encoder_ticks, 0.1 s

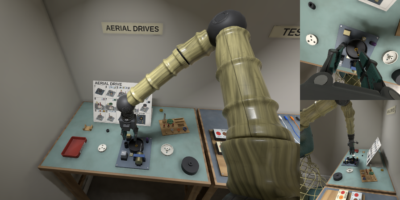R joints 118 35 36 117 -83 -48 -79, 635 -180 955, 0 0 -100, -54 -84 0, 48. Torso joints 775. Base. Head -27 39. Camera 124 -41 1635, 69 -36 -63, -46 -89 0
3393,2443,2456,3382,1104,1506,1154,48,775,0,0,2048,1735,2496

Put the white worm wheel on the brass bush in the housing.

3358,2382,2487,3333,1127,1508,1169,66,773,0,0,2048,1735,2496
